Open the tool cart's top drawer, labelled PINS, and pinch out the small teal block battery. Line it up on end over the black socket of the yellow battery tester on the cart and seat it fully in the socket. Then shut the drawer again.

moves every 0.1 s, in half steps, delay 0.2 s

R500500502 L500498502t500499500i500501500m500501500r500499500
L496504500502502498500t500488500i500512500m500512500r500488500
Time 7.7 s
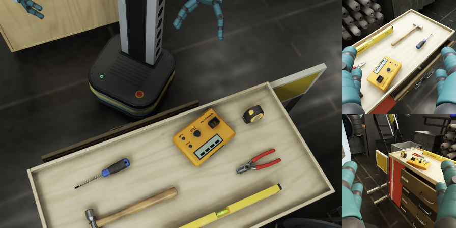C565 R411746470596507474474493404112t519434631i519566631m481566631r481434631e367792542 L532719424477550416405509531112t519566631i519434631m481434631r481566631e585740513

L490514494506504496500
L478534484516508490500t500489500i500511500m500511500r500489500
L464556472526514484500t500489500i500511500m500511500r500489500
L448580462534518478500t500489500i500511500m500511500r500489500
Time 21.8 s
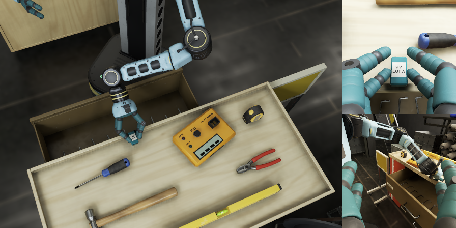C565 R411746470596507474474493404112t519434631i519566631m481566631r481434631e367792542 L484809375533557425408500460020t519518631i519481631m481481631r481519631e536754438

L500496502r500493498
L502490502
L504476502502502496500t500497499i500503499m500506498r500494498
L508456502504506490500t500492497i500511496m500513496r500487496
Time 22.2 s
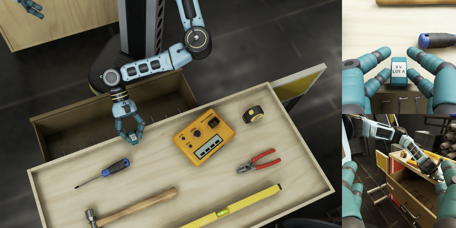C565 R411746470596507474474493404112t519434631i519566631m481566631r481434631e367792542 L484808375533558425408500460020t519518631i519481631m481481631r481519631e536754438

L518438504510514480500t500487494i500520492m500521491r500479491
L530426506518522470500t500486494i500522490m500526488r500474488
L542424508528532456500t500492497i500513494m500523490r500477490
L552430510536542444500t500508504i500488505m500502500r500497500
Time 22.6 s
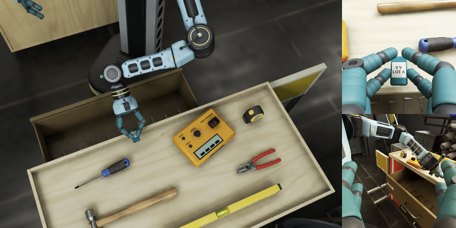C565 R411746470596507474474493404112t519434631i519566631m481566631r481434631e367792542 L486801375533558426407508465000t519509627i519494627m481482631r481518631e538751438

L562444512542552434500t500509504m500503500
L572462516548560428500r500496500
L580478520552564424500t500503501m500505499
L588490524554568424500i500498501m500506499r500494499
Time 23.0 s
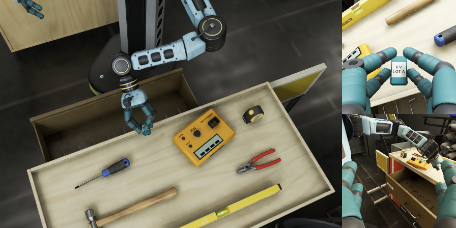C565 R411746470596507474474493404112t519434631i519566631m481566631r481434631e367792542 L495790376534562430410543494011t519514630i519487630m481481632r481520632e546744440

L592498526554570424500r500493498
L594502528554572426500m500507498
L596506532556572428500r500492498
L596508532556574430500m500508498r500491497
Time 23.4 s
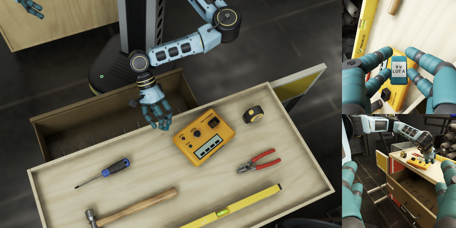C565 R411746470596507474474493404112t519434631i519566631m481566631r481434631e367792542 L510789380536567436444571543016t519516631i519484631m481481632r481519632e557740446

L596512534556576432500
L596514536556578434500m500509497r500490497
L600516536558578436500r500490497
L602516538558580438500m500510497
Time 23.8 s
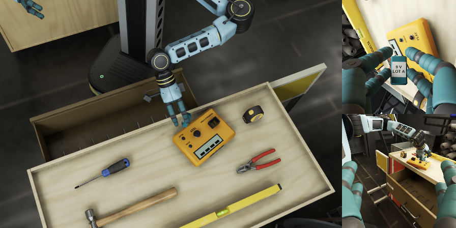C565 R411746470596507474474493404112t519434631i519566631m481566631r481434631e367792542 L526791385538572442500562578016t519516631i519484631m481481632r481519632e568739457

L600512536556576444500r500489496
L596510534550568450500m500511496
L578506526538554462500r500488496
L554502518526536474500m500512496r500488496e516490532
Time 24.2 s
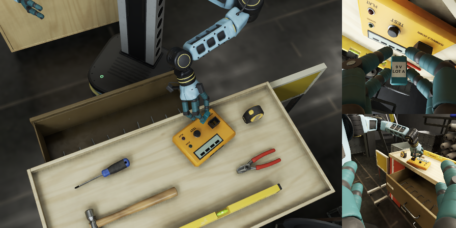C565 R411746470596507474474493404112t519434631i519566631m481566631r481434631e367792542 L544794392539577449554526580016t519516631i519484631m481481632r481519632e577741469

Re500496502 L530500510516520484500r500487496e506472514
Re498498502 L522500510510512490500m500513495r500487495e500452504
L514500508508510492500r500486495e496442500
L506498504506510494500m500514495e494444496
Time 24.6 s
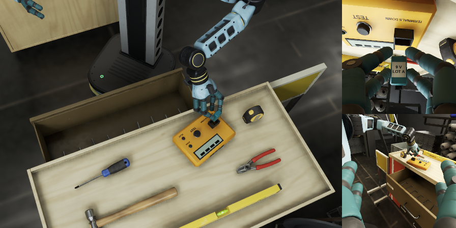C565 R411746470596507474474493404112t519434631i519566631m481566631r481434631e367791542 L553794394540579453572504569016t519516631i519484631m481481632r481519632e581740477

L498498502r500485495
Lm500515495
Lr500485494
Lm500516494r500484494
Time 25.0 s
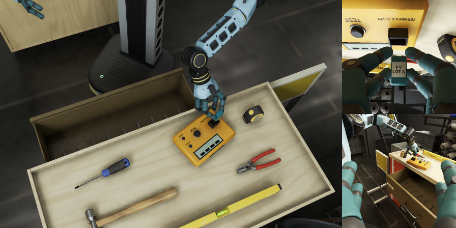C565 R411746470596507474474493404112t519434631i519566631m481566631r481434631e367792542 L554795395540579454575500566016t519516631i519484631m481481632r481518632e580731477

hold
Lr500483494
L498504504498500498500m500517494
L498512504496500496500
L498522504494500496500m500518493r500482493
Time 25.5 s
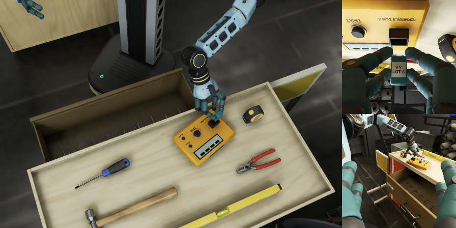C565 R411746470596507474474493404112t519434631i519566631m481566631r481434631e367792542 L554795395540579454576500566016t519516631i519484631m481481632r481518632e580731476

L498530506492500494500
L498530506m500519493
L498524504496500496500r500481493
L498518504m500519492
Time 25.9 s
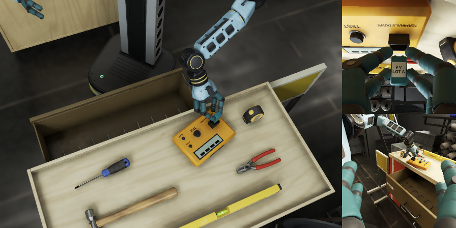C565 R411746470596507474474493404112t519434631i519566631m481566631r481434631e367792542 L554799395542576451576500565016t519516631i519484631m481481632r481518632e580732475

L498514502m500520492r500480492
L500512502
L500512502
L500510502m500521492r500479492
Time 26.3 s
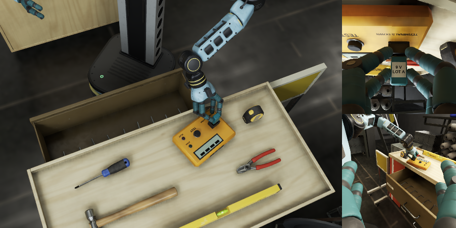C565 R411746470596507474474493404112t519434631i519566631m481566631r481434631e367792542 L554802395543575450576500566016t519516631i519484631m481482632r481518632e579733474

L500508502m500521491
Lm500522491r500479491
Lr500478491
hold
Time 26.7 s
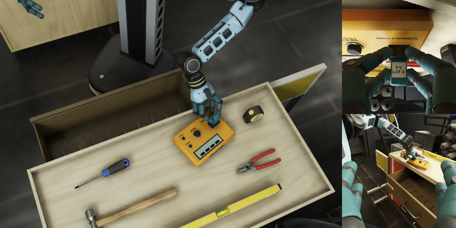C565 R411746470596507474474493404112t519434631i519566631m481566631r481434631e367792542 L554804395544575450576500565016t519516631i519484631m481482632r481518632e579733474

Lm500523491
L500502502m500523490r500477490
hold
L500500502500500500500m500524490
Lr500476490
hold
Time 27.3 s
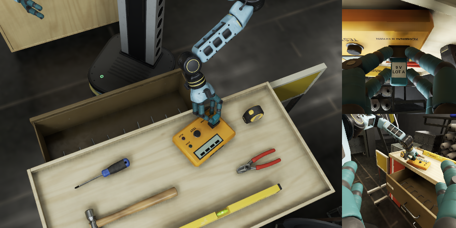C565 R411746470596507474474493404112t519434631i519566631m481566631r481434631e367792542 L554804395544575450576500565016t519516631i519484631m481482631r481518631e579734474

Lm500525489
Lr500475489
hold
Lm500526489
Lr500474489
Lt500508500i500492500m500519491r500481491
Lt500514500i500486500m500511493r500489493
Lm500509493r500491493
L500498502m500507494r500493494
Lm500505496r500495496
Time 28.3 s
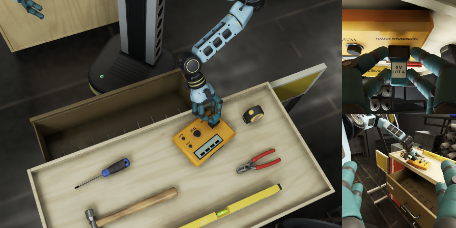C565 R411746470596507474474493404112t519434631i519566631m481566631r481434631e367792542 L554804395544575450576500565033t519525631i519476631m481481630r481519630e579734474

Lm500503497r500497497
Lm500501499r500499499
Lm500499500r500501500
Lm500498501r500502501
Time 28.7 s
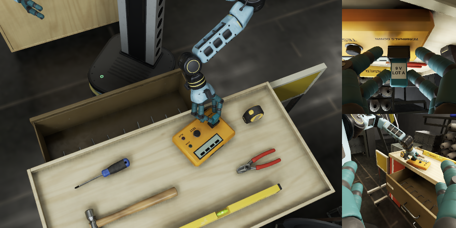C565 R411746470596507474474493404112t519434631i519566631m481566631r481434631e367792542 L554804395543575450576500565043t519530631i519470631m481480628r481519628e579734474

Lm500496501r500504501
L500490502m500494502r500506502
L502470500m500492502r500508502
L504446498m500493502r500507502
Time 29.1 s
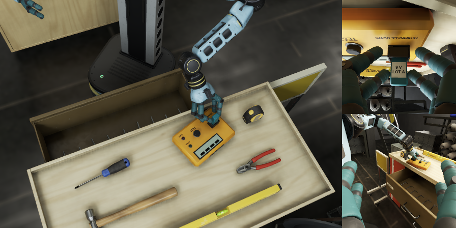C565 R411746470596507474474493404112t519434631i519566631m481566631r481434631e367792542 L554804395544575450576500565043t519530631i519470631m481478629r481522629e579733474

L506428494
L512424490
L520438482e498470508
L524458476t500493500i500507500m500507500r500493500e492456500
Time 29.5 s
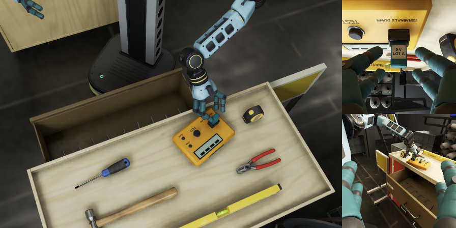C565 R411746470596507474474493404112t519434631i519566631m481566631r481434631e367792542 L554795394544575450576500566043t519530631i519470631m481471631r481529631e580731476

L522478476t500488500i500512500m500512500r500488500e488456492
L514490482t500488500i500512500e490468492
L508496490t500488500i500512500m500512500r500489500
Lt500495500i500506500m500506500r500494500
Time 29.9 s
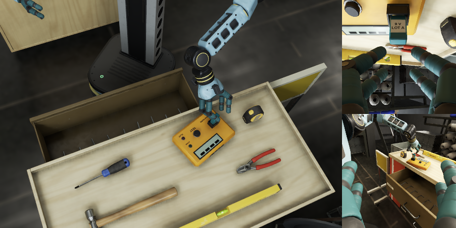C565 R411746470596507474474493404112t519434631i519566631m481566631r481434631e367792542 L558788390544575450575500566028t519522631i519477631m481477631r481522631e579725476

Lt500491497i500515495m500514495r500486495
Lt500496500i500505500m500505500r500496500
Lr500497501
Lt500496499i500507498m500506498r500494498
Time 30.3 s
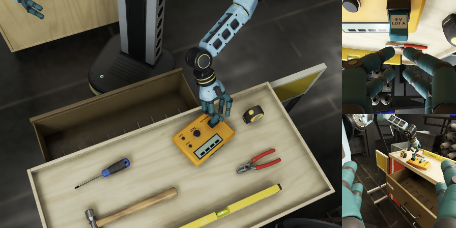C565 R411746470596507474474493404112t519434631i519566631m481566631r481434631e367792542 L559788389544575450576500566006t519511630i519489630m481489629r481511629e578723476

Lt500500501i500499501m500498501r500502501
L498502504t500495498i500509496m500508497r500492497
L498508506t500489495i500516491m500516492r500484492
L498512506500498500500t500502501i500497502m500498502r500502502
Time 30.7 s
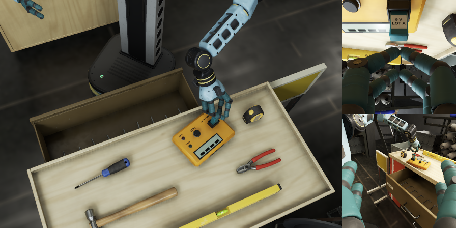C565 R411746470596507474474493404112t519434631i519566631m481566631r481434631e367792542 L559788389544575450576500565000t519509630i519493630m481492629r481509629e578723476

L498514504i500495502m500496502r500503502
L500516504r500504502
L500516502i500497501m500497501
L500518502
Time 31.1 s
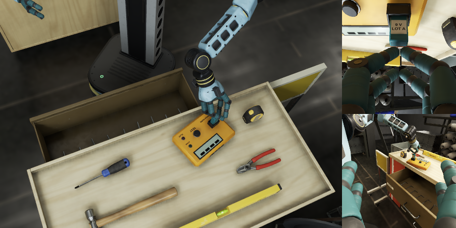C565 R411746470596507474474493404112t519434631i519566631m481566631r481434631e367792542 L559790389544575450575500566001t519510631i519492630m481492630r481508630e578724475

L500520502i500498501
L502522500i500497501
L502524500
L504522500
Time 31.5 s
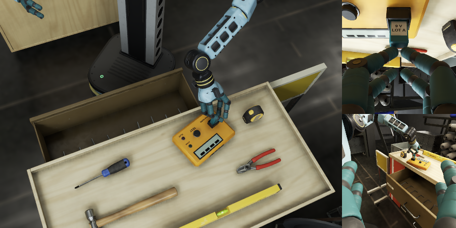C565 R410746470596507474474493404112t519434631i519566631m481566631r481434631e367792542 L559792390544575450575500566002t518510631i519491630m481490631r481510631e578725474

L504520500
L504522500i500496502
Lt501502501
hold
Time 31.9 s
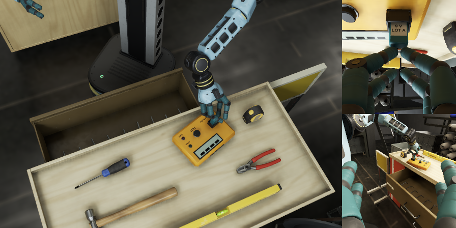C565 R410746470596507474474493404112t519434631i519566631m481566631r481434631e367791542 L559793389544574450575500566002t518509631i519491630m481490631r481510631e578725474

Li500496503
hold
Lt502503501i500495503
L504518500
L502508502i500494503
L500496502
L500488502i500493503
L500478502
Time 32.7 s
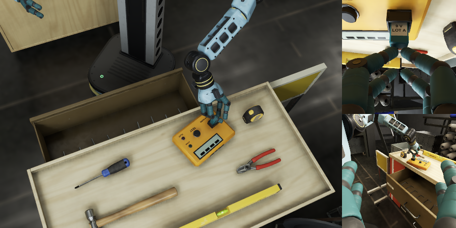C565 R410746470596507474474493404112t519434631i519566631m481566631r481434631e367792542 L559793389544575450575500566002t518510631i519491630m481490631r481510631e578725474

L500470504
L494464508t499506500i500495499m500493500r500508500
L478462518500500502500t499518500i500485498m500481500r500520500
L458464532502500502500t499520500i500482498m500478500r500522500
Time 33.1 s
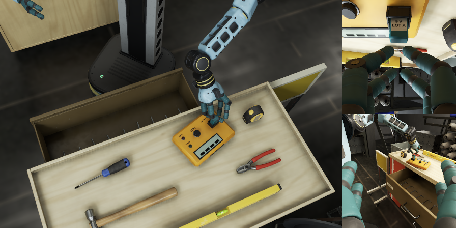C565 R411746469596507474474493404112t519434631i519566631m481566631r481434631e367792542 L559791389544575451575500566010t520512631i519485633m481490631r481510631e578724475

L426480552506498504500i500486499
L400498568508500504500
L384516578512500506500
L378526579516502508500m500499500
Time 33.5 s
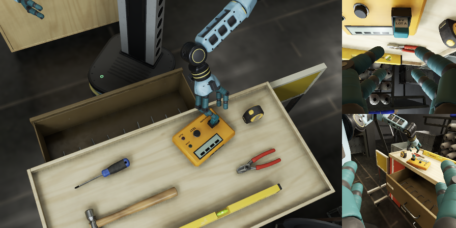C565 R411746470596507474474493404112t519434631i519566631m481566631r481434631e367792542 L553785394543576451575500566045t519531632i519470631m481470631r481530631e578722476

L376534579518504508500
L376540579520506508500
L378544579522508508500e448640436
L378546579522508508500e434618436
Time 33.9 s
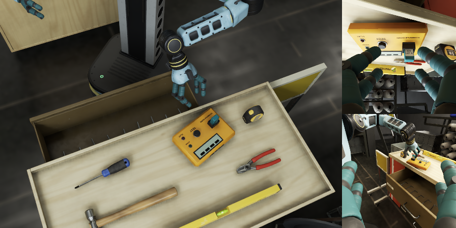C565 R411746470596507474474493404112t519434631i519566631m481566631r481434631e367792542 L532789407540581457576498565049t519533632i519468631m481467631r481533631e576735468

L378548581522508508500e426586436
L380550581520510508500e420564438
L384552586518512506500e414542438
L388556588514514504500e412534442
